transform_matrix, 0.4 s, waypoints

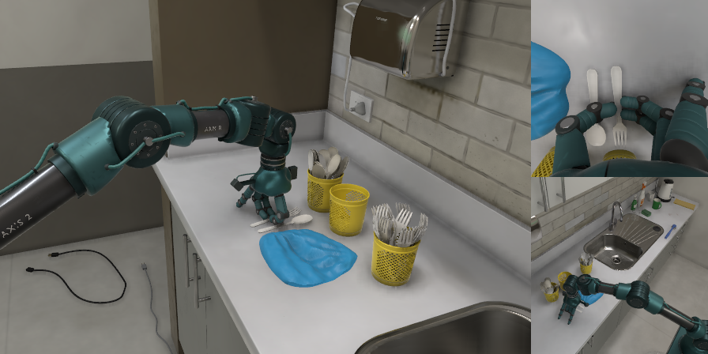R 281 -723 3, 0 0 -100, 99 15 0, 4, tips 0 -14 129, 35 97 134, 12 9 131, -12 9 130, -35 97 134. Camera -658 -281 615, 82 -37 -43, -40 -92 3
matrix: -0.149 0.989 0.002 0.281 0.989 0.149 0.001 -0.723 0.001 0.002 -1.000 0.003; gripper: 0.004; thumb: 0.000 -0.014 0.129; index: 0.035 0.097 0.134; middle: 0.012 0.009 0.131; ring: -0.012 0.009 0.130; little: -0.035 0.097 0.134

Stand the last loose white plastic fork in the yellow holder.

matrix: -0.150 0.989 -0.002 0.288 0.989 0.150 0.002 -0.693 0.003 -0.002 -1.000 0.005; gripper: 0.000; thumb: 0.000 -0.010 0.127; index: 0.035 0.093 0.137; middle: 0.012 0.006 0.130; ring: -0.012 0.007 0.130; little: -0.035 0.093 0.137
